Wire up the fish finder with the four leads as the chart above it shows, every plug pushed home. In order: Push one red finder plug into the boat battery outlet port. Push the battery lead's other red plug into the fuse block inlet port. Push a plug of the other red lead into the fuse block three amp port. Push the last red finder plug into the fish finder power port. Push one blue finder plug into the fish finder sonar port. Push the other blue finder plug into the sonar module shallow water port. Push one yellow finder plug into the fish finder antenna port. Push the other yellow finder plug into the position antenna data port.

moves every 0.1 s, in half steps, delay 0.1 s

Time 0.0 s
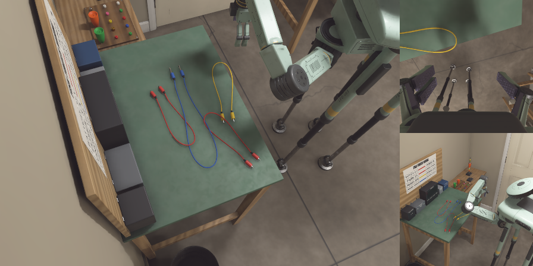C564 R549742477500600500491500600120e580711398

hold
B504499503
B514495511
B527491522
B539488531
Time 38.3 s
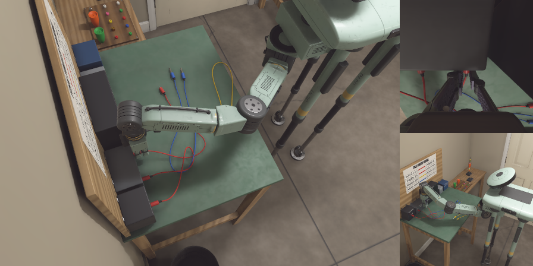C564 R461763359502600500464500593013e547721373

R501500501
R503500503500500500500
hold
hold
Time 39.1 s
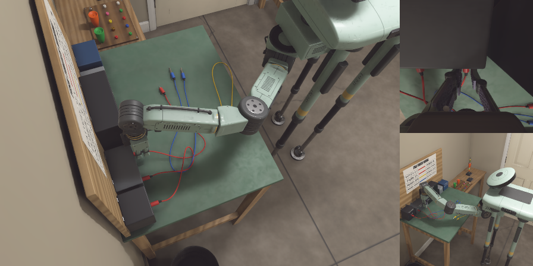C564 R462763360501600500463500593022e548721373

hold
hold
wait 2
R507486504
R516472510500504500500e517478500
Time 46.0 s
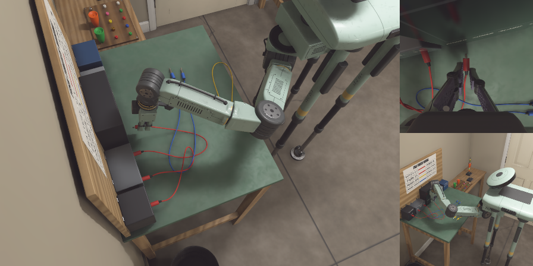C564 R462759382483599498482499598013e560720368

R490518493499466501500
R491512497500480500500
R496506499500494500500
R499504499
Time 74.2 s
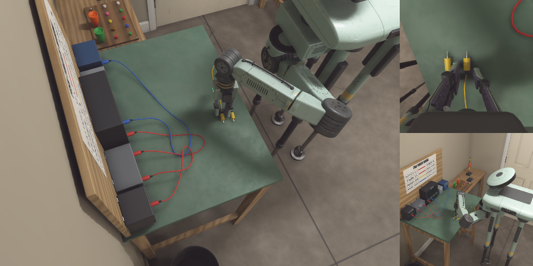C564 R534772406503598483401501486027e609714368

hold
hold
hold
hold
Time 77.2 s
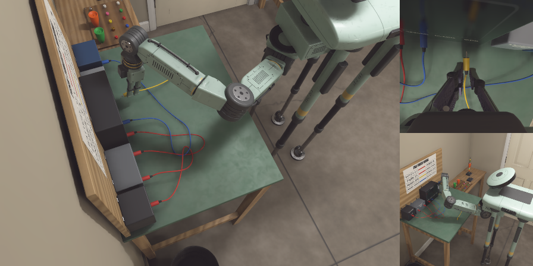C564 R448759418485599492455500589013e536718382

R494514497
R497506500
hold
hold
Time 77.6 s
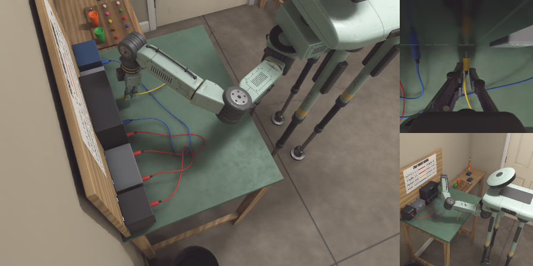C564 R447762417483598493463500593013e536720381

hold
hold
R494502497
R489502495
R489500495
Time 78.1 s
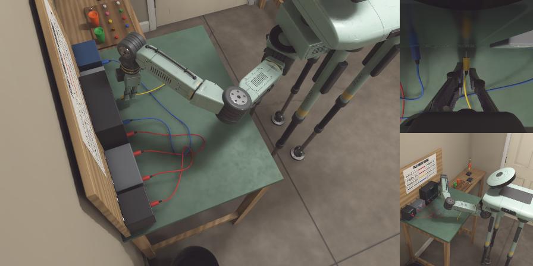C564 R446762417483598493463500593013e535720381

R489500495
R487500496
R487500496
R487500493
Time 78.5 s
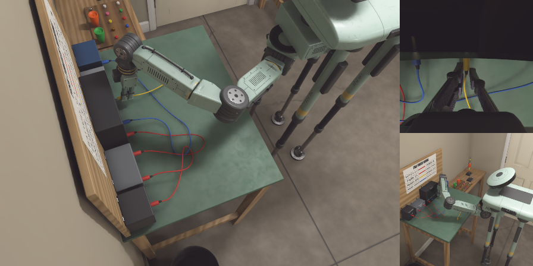C564 R443762416484598493463500593013e534721382

R486500492
R486500492
R483502492500500503500
hold
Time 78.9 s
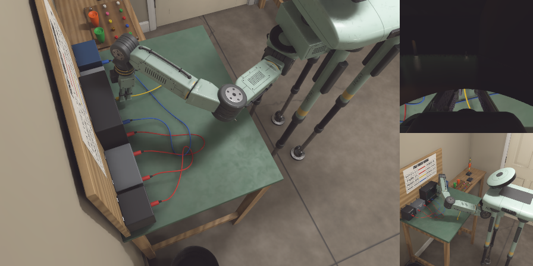C564 R442762415485599494463500593013e532721384

hold
R491502495
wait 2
R497502497e500492500
R503500500500498500500
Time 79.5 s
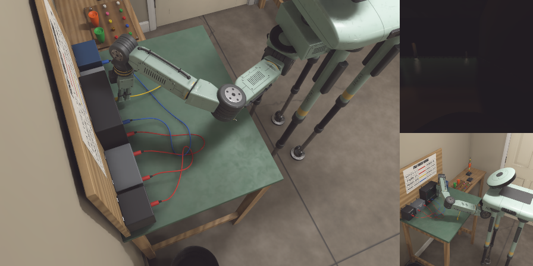C564 R441762415485599494464500593013e532722384

R504500501
R503500500500500500500
hold
R503500500
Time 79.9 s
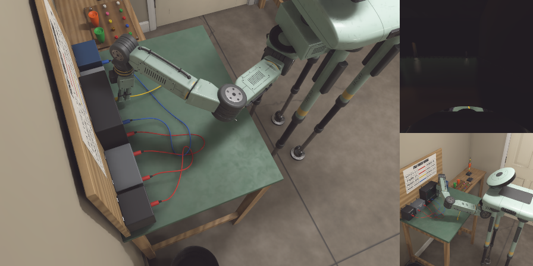C564 R441762415484599494463500593013e532721383

R503500500501500499517
hold
hold
hold
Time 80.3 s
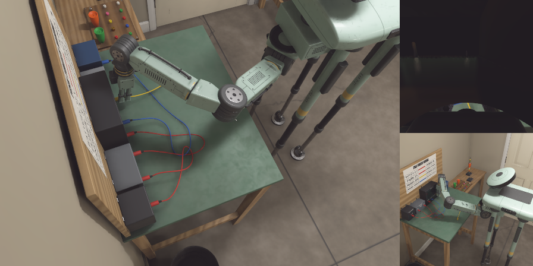C564 R441762415484599495463499593021e532721383

hold
hold
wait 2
R504484501
R509466503500498500500
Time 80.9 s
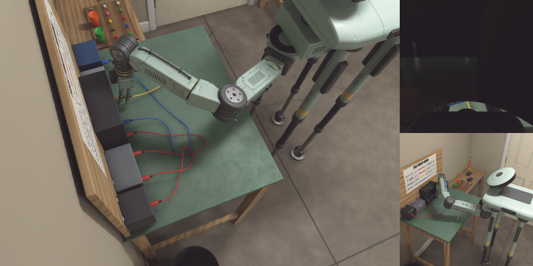C564 R441762415484599495463499593030e532721383

R523450502499490499500
R538442500499482499500e521462498
R564450497501470499500e538462486
R585464492503462497500e555470475
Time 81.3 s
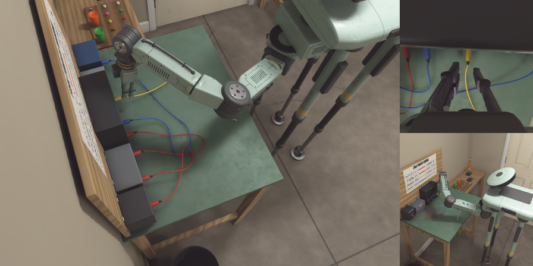C564 R446753415485599493457500590030e535715383

R596484489504458496500e567478467
R602496489503458494500
R606502488503458494500
R602502489504458496500e577490471
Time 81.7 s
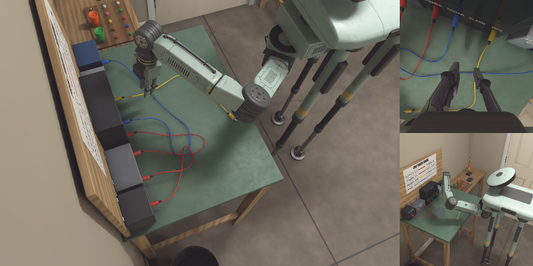C564 R467748413489599491432500573030e550710376

R604502489504456496500e584488475
R603502488504458496500e586490480
R603502488507458496500e589492482
R604502489507456496500
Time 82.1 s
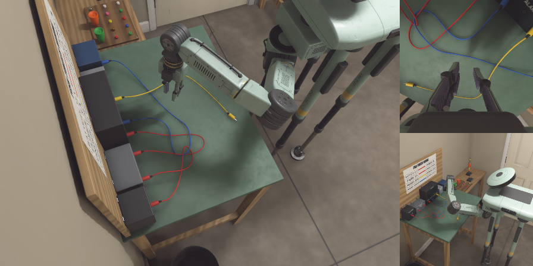C564 R489748411494599490412499548030e568708371

R604502489504456496500
R603502488504458496500
R602502489506458497500
R603504488506458497500e608506509
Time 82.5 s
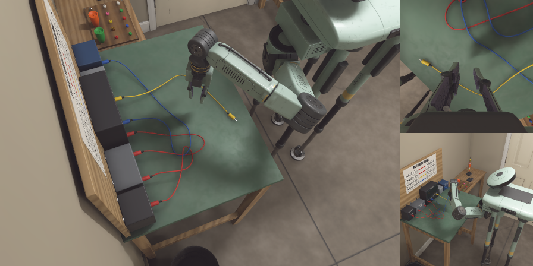C564 R512748408498600492402499518030e589707368

R602514489504456498500e615510516
R596526489506456500500e611520520
R576536493506458500500
R558544494506458500500
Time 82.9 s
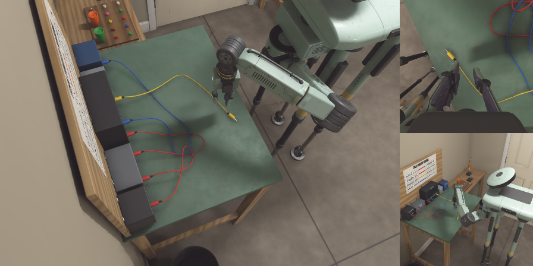C564 R533751405500600495401499485030e613710371

R537542496504458498500
R521534498504460498500
R513524498503466500500
R507514498501476501500
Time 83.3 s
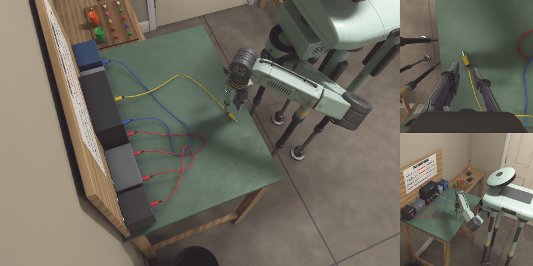C564 R542760404501600499411500455030e626713375

R503506500501488501500
hold
hold
hold
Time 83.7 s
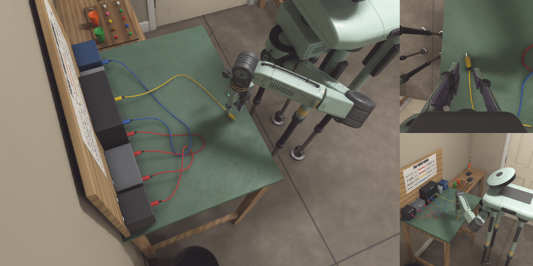C564 R543762404500600500416500445030e629713376

hold
R496518499500488500500
R491538495500476500500
R493542496500472500500
R497534500500474500500
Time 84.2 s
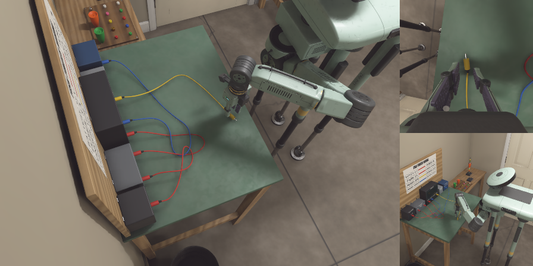C564 R542767404500600500423500436030e628713376

R500524500500484500500
R500516500
R500508500
R500504500
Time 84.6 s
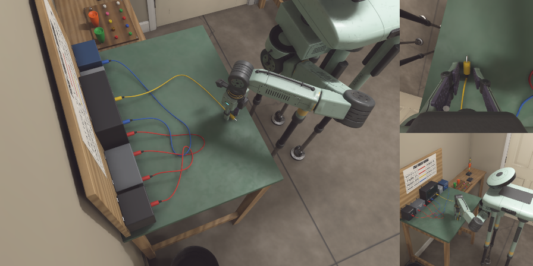C564 R542772404500600500430500429030e628713376

Re502494504
R500500500500500500470
hold
hold
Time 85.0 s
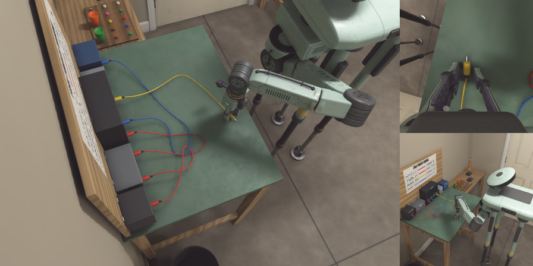C564 R542772404500600500430500429028e628712377

hold
hold
hold
hold
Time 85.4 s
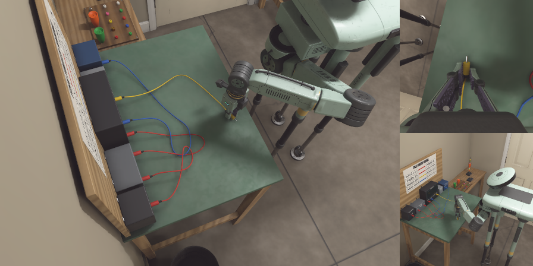C564 R542772404500600500430500429013e628712377

hold
hold
hold
R496482502
R492464503
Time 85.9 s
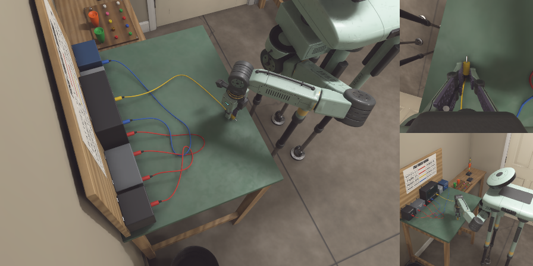C564 R542772404500600500430500429012e628712377

R487444505500510500500
R480428506500520500500
R462424514500532500500e443488479
R441428521500542500500e410494467
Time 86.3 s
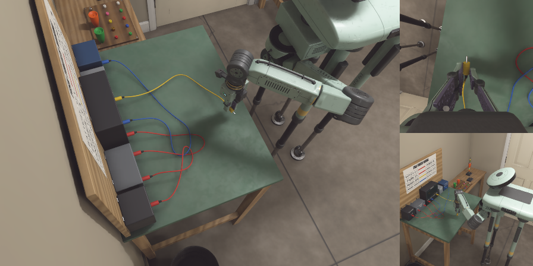C564 R538758405500600500423500437012e625708376

R420452529501548499500e382498462
R405478533500548500500e371494471
R398494535500548500500
R399498536499548501500
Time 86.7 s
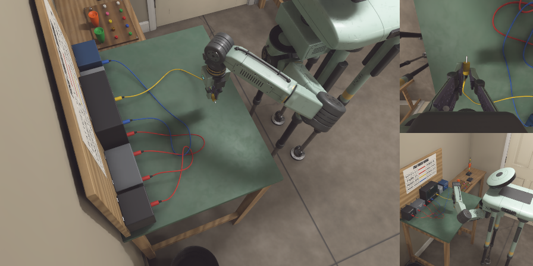C564 R520749411501600500405501467012e601707370

R396500536500548503500
R395502538500548503500
R396502536500548503500
R395500538500548503500
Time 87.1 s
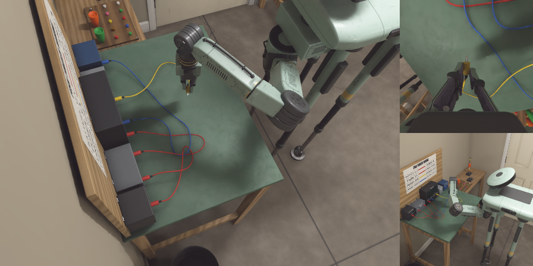C564 R498749420501600500400501503012e574707370

R398500535500546503500e398506532
R395502538500548503500e399508539
R395502538500548503500e402512545
R395502538500548503500e405514550
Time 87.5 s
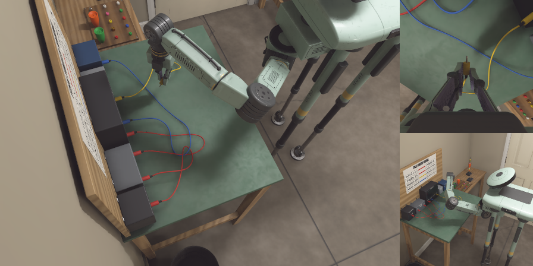C564 R476749428501600501407501538012e550709377

R395502535500548503500e409514557
R395504535500550503500e415506566
R399510534499548504500e425506567
R400520529499548504500e429514568
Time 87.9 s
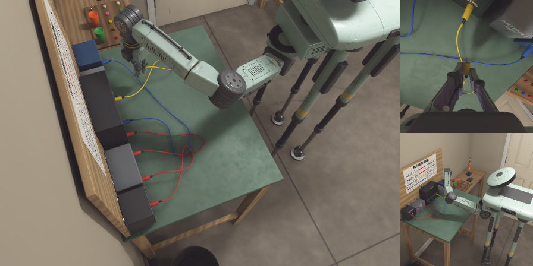C564 R453749436501600501427500569012e530711390

R420538518500548503500
R444550504500546503500
R465550497500538503500
R479540496499526501500
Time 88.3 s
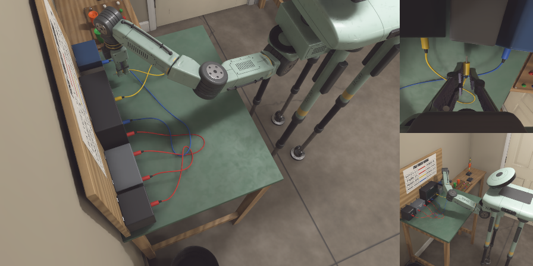C564 R438758439501600501455500589012e518717401

R489526495499514501500
R493516496
R497508497
hold
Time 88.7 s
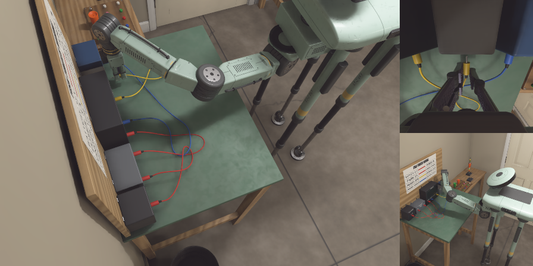C564 R435763439500600500463500593012e516720402

hold
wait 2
R494500497
R489500495
R486500495
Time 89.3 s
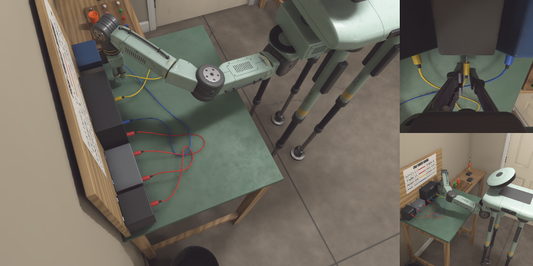C564 R435763438500600500463500593012e516721402

R487500496
R490500496
R489500495499502501500
R486500495
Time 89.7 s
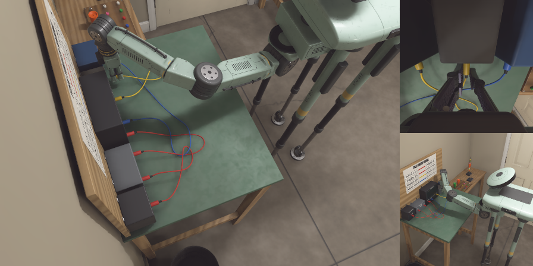C564 R432763437501600500463500593012e514721404

R484500493
R484500493
R481500493
hold
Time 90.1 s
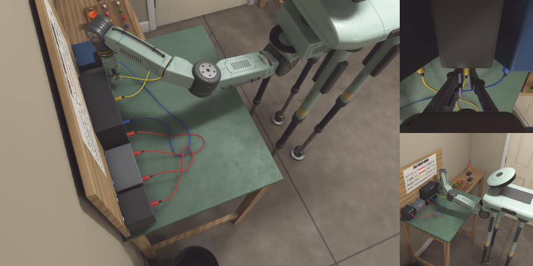C564 R431763437502600500464500593012e513722406

hold
hold
R496500499500500503500
R501500501501500501500e506492494
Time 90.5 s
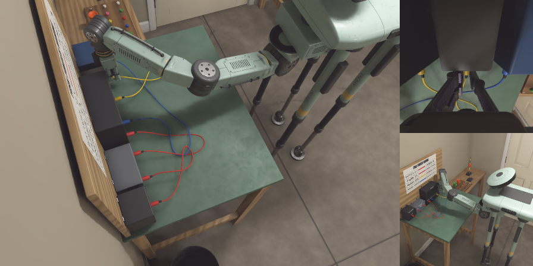C564 R430763436501600500463500593012e512722407

R504500501
hold
hold
R501500501500500497517
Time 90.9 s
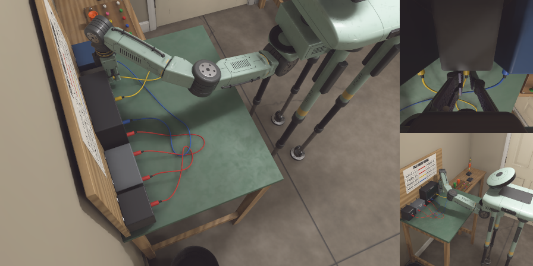C564 R430763436500600501463500593012e513721406

hold
R501500501500500500500
hold
hold
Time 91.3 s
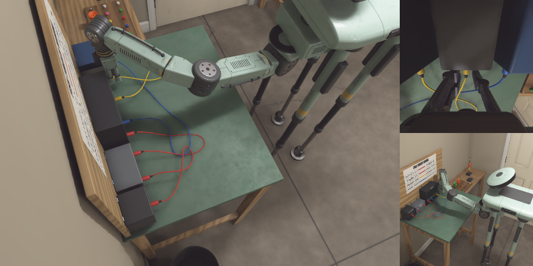C564 R430763436501600500463500593029e513721406

hold
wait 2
R506486503
R510472504
R520460508
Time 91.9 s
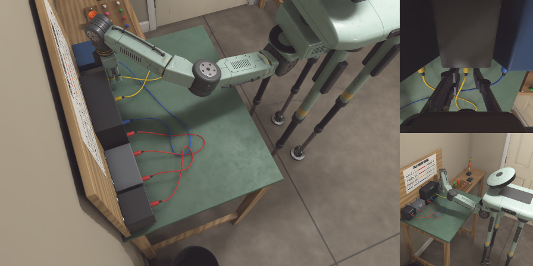C564 R431761437501600501463500593030e513720406

R533454512500500500540
R549450519500500500540
R560450524500500500540e529468475
R569456527501500499540e535466472
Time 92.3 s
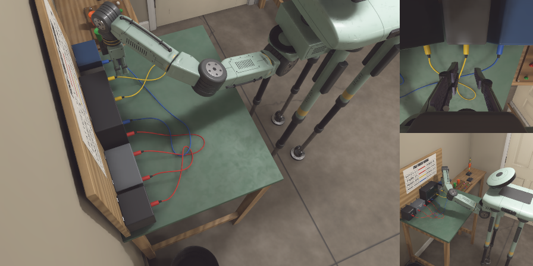C564 R439751440500600500464500593038e517716403

R570460528501500499540
R563468524500500497540
R556474523500500497540
R544478517501500499540
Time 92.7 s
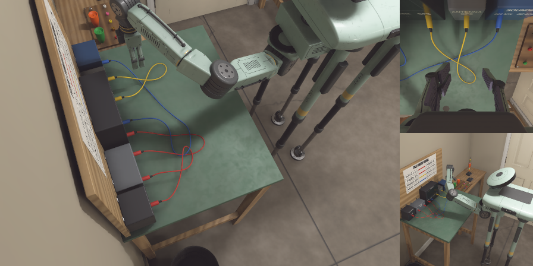C564 R454743446500600500463500593073e524709397

R533484512501500499540
R521490509501500499534
R511494505
hold
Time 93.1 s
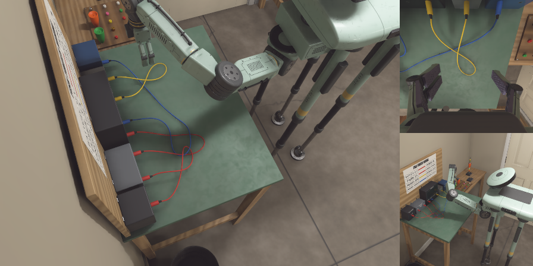C564 R460739448500600501463500593108e527708395

R501500501
hold
hold
hold
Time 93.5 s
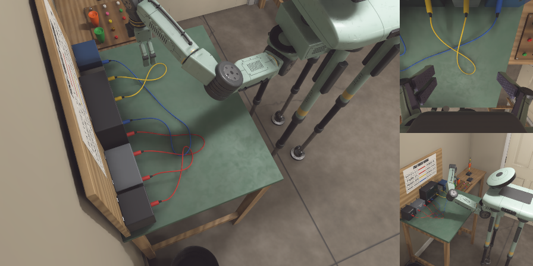C564 R460739448501600501463499593120e527708395

hold
hold
hold
hold
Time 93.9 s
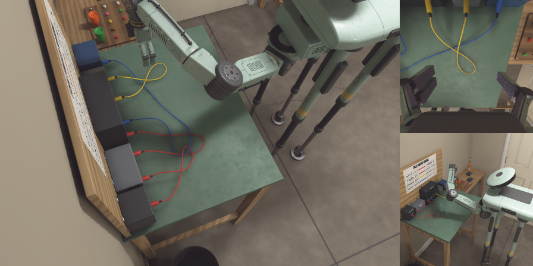C564 R460739448501600501463499593120e527708395

hold
hold
hold
hold
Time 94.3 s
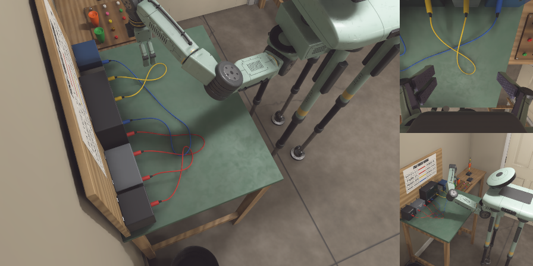C564 R460739448501600501463499593120e527708395

done
